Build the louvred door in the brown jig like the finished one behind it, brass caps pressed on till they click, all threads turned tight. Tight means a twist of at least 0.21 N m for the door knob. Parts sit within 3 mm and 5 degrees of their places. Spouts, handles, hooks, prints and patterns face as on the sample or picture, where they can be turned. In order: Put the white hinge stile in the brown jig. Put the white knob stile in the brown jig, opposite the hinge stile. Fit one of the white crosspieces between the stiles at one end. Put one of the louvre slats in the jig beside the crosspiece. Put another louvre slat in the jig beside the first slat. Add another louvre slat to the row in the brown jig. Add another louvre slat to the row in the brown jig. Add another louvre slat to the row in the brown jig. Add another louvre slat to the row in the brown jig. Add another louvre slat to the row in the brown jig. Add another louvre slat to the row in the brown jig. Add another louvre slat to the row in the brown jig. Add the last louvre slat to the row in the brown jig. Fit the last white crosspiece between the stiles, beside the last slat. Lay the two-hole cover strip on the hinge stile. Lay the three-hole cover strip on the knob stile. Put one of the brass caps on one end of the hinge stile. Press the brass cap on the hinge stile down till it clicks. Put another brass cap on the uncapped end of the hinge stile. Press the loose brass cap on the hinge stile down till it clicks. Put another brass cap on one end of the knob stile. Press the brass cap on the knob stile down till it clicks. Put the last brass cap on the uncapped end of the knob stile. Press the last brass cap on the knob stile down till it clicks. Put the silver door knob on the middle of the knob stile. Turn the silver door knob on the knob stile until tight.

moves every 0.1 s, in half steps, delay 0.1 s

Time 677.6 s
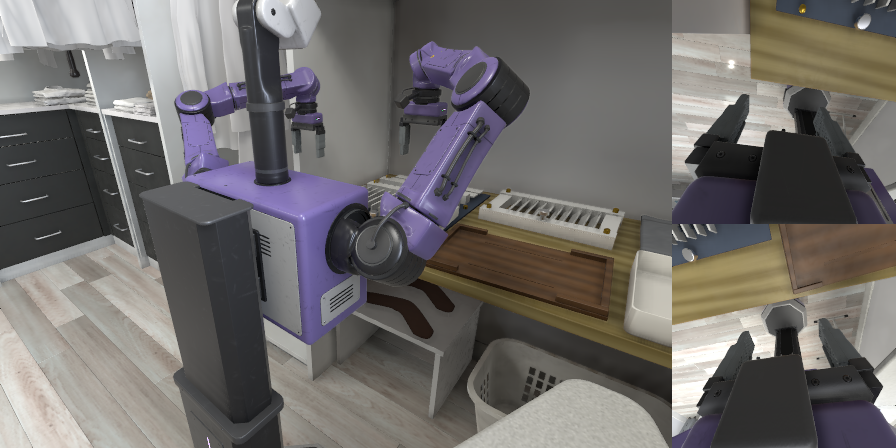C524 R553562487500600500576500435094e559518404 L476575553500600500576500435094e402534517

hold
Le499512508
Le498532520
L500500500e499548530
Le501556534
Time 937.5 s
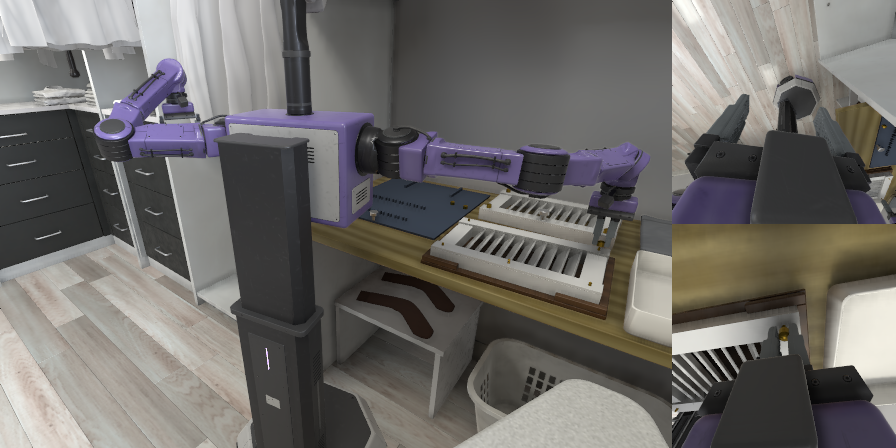C524 R672619469500600500580500440016e598555429 L369567569500600500592500539094e355549495

R498516500
R500512500
R500510500
hold
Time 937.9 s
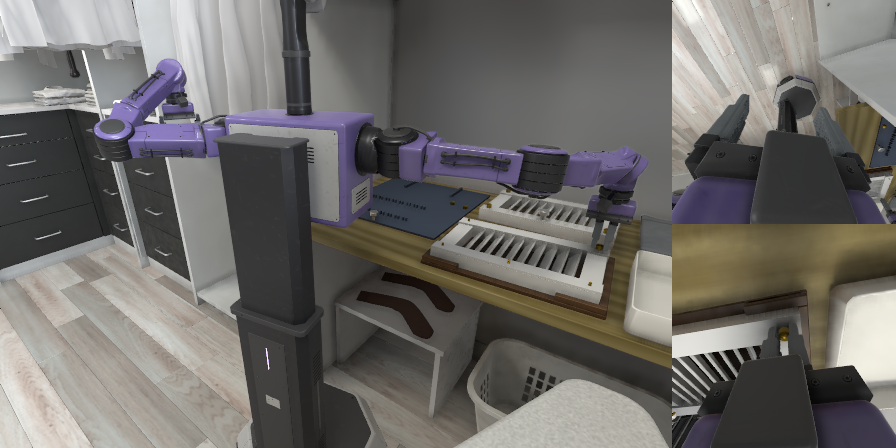C524 R671621469500600500580500440016e598556429 L369567569500600500592500539094e355549495

R500502500
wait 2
R500508500
R500514500
R500520500
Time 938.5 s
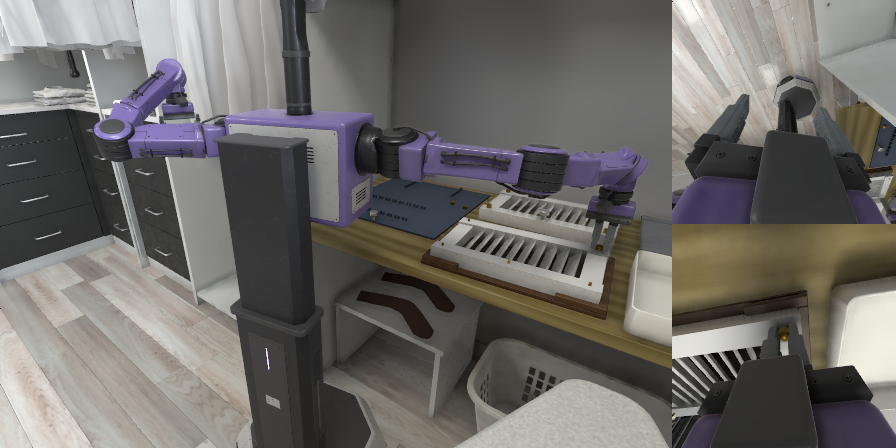C524 R671622469500600500580500440016e598556429 L369567569500600500592500539094e355549495

R500526500
R500528500
hold
R500530498
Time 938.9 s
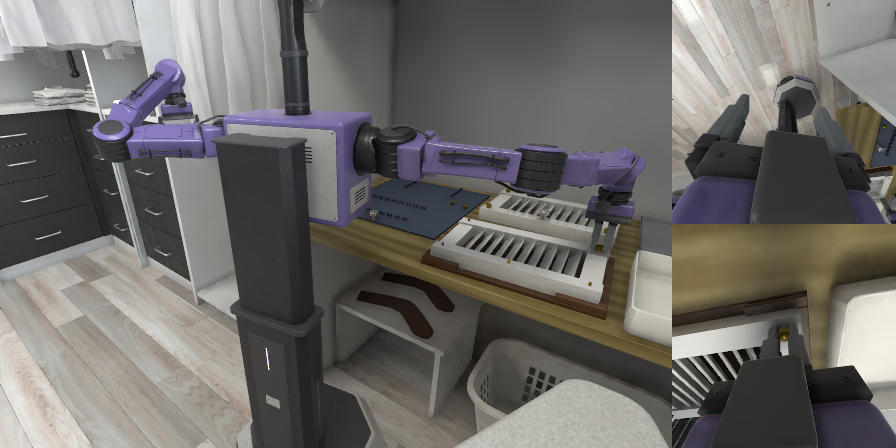C524 R671622469501600500580499440016e599555429 L368567569500600500592500539094e355549495

R500528498
R500516498
R500506498
R500502498
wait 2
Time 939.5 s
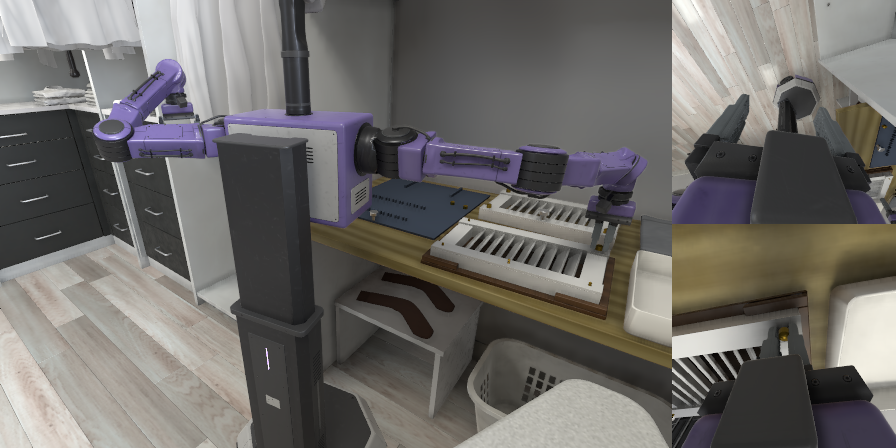C524 R671622469500600500580500440016e598556429 L369567569500600500592500539094e355549495

hold
hold
R500502500500500500510
R500502500500500500506
hold
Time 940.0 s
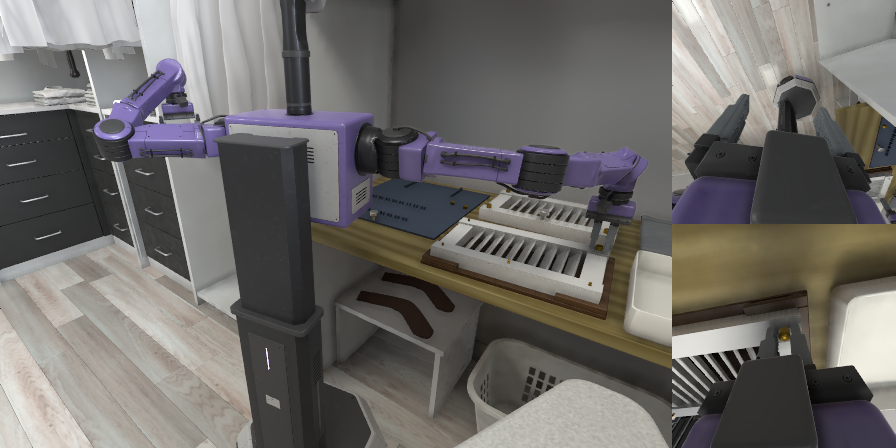C524 R671622469500600500580500440023e598556429 L369567569500600500592500539094e355549495

hold
R500492500
R500478500
R500470500
hold
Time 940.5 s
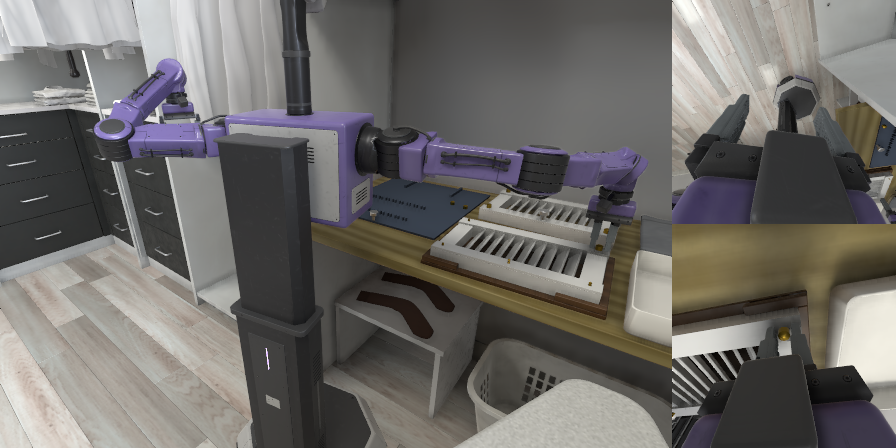C524 R671621469500600500580500440022e598556429 L369567569500600500592500539094e355549495

hold
hold
hold
hold
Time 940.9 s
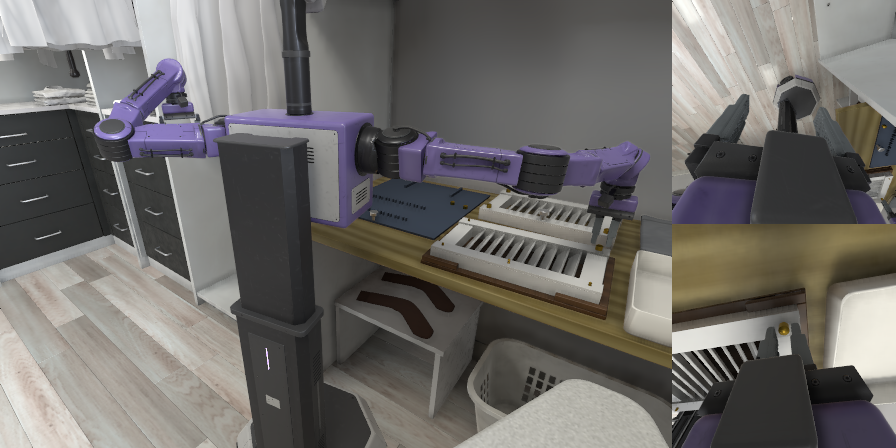C524 R671618469500600500580500440022e598556428 L369567569500600500592500539094e355549495

R500500500500500500478
hold
hold
hold
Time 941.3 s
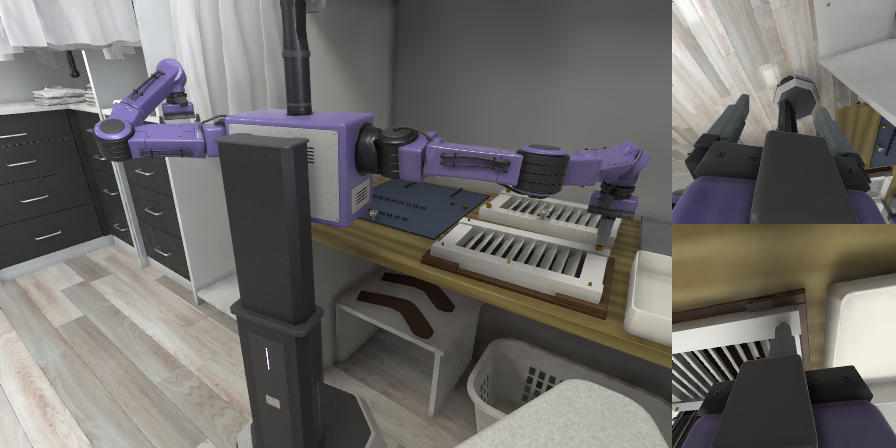C524 R671618469500600500580500440000e598556428 L369567569500600500592500539094e355549495

R500504500
R500510500
R500516500
R500522500
R500526500
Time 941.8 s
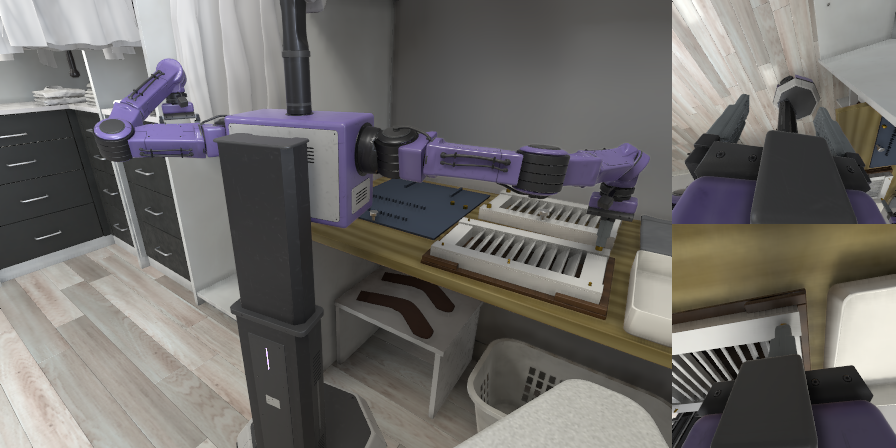C524 R671619469500600500580500440000e598556429 L369567569500600500592500539094e355549495

R500534500
R500536500
hold
R500528500
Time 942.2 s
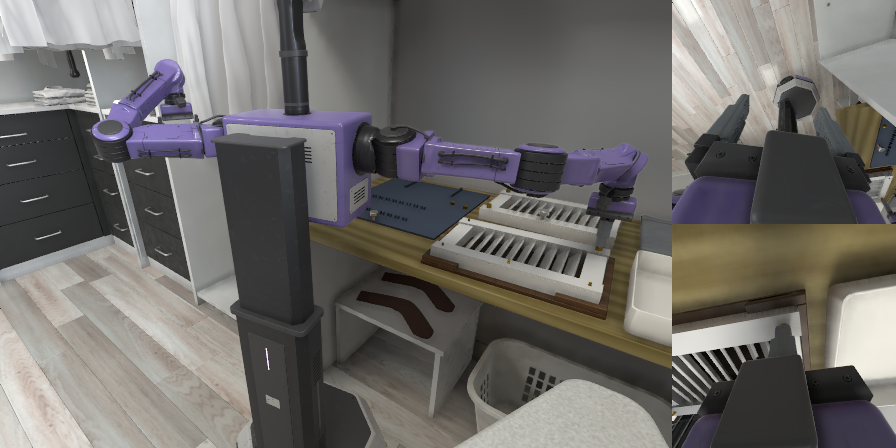C524 R671619469502600501580499440000e598555429 L368567569501600500592500539094e355549495

R502514498
R502502500
R500494500
R500490500
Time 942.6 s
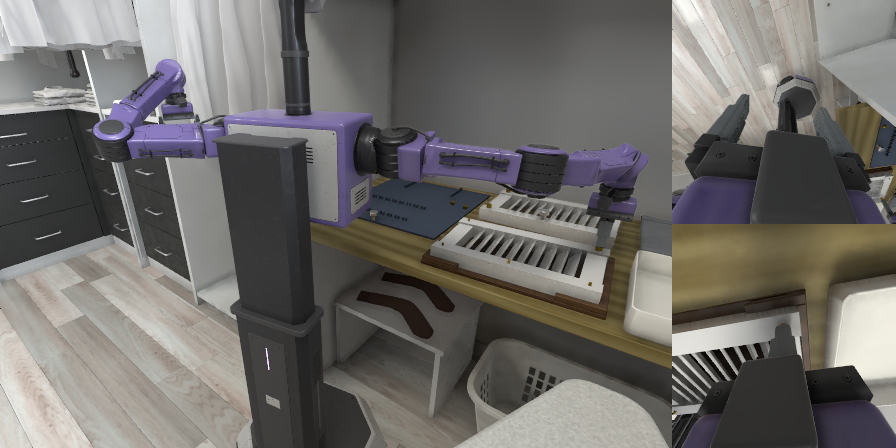C524 R671619469501600500580499440000e598556429 L369567569500600500592500539094e355549495

hold
hold
hold
hold
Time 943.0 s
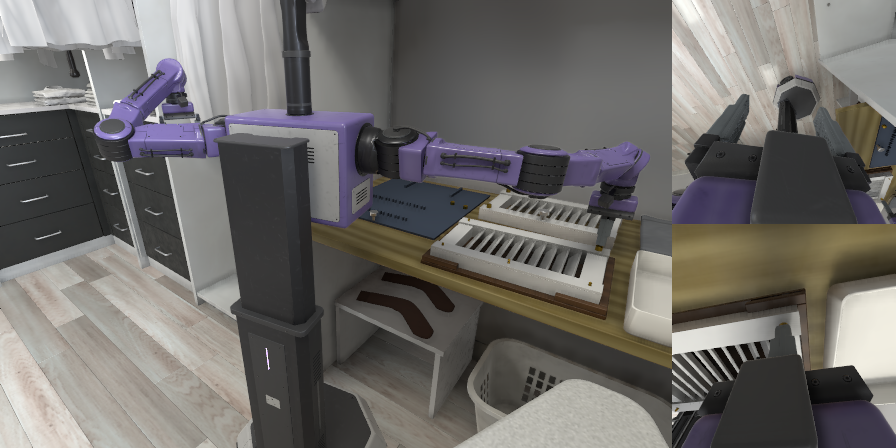C524 R671618469500600500580500440000e598556428 L369567569500600500592500539094e355549495

hold
hold
R498488504500500500529
R491476515
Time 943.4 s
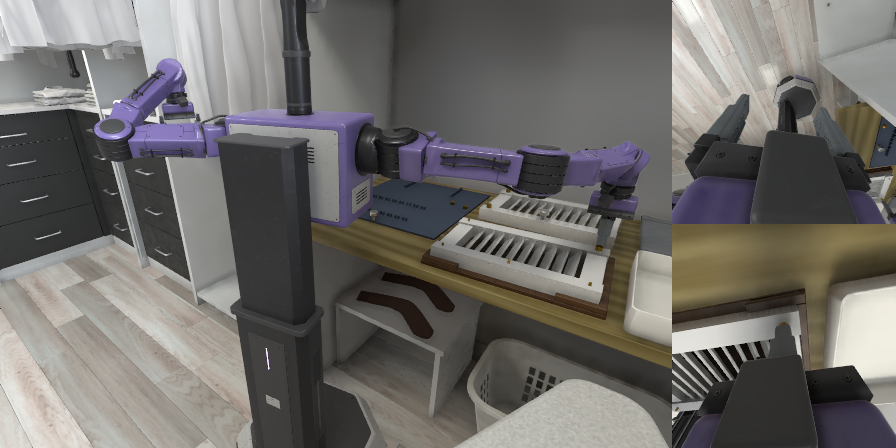C524 R672618469500600500580500440000e598556428 L369567569500600500592500539094e355549495

R478474544
R460482574
R445492603
R435498622
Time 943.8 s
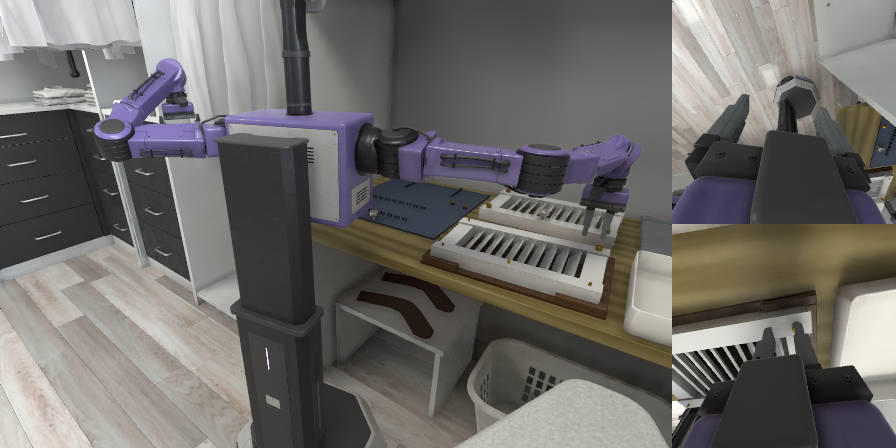C524 R668615476500600500580500440029e598555429 L369567569500600500592500539094e355549495

R430500633
R428500635
R428500637
R426500635
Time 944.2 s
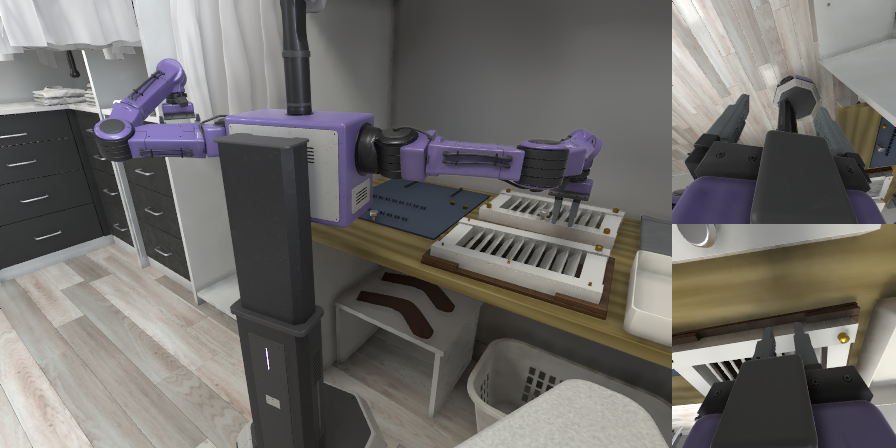C524 R657614496501600500580499440029e600554433 L369567569500600500592500539094e355549495

R426500637
R428500637
R428500637
R428500635e516486593
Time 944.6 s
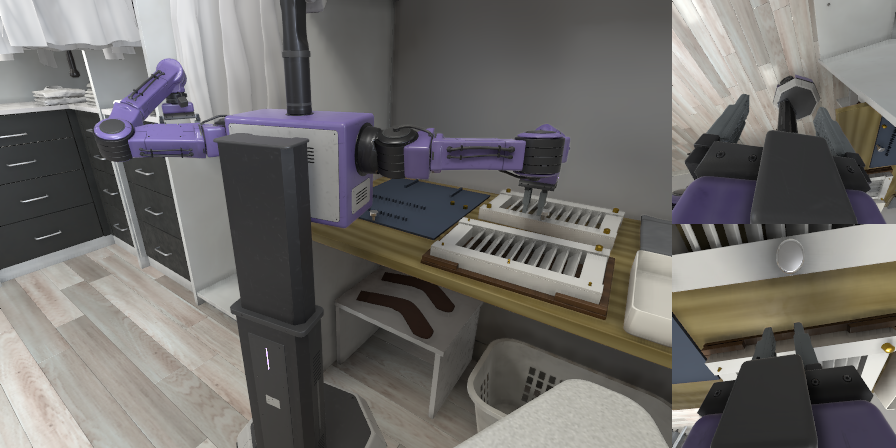C524 R646614517500600500580499440029e604551444 L369567569500600500592500539094e355549495

R426500637
R426500637
R426500637
R428500637
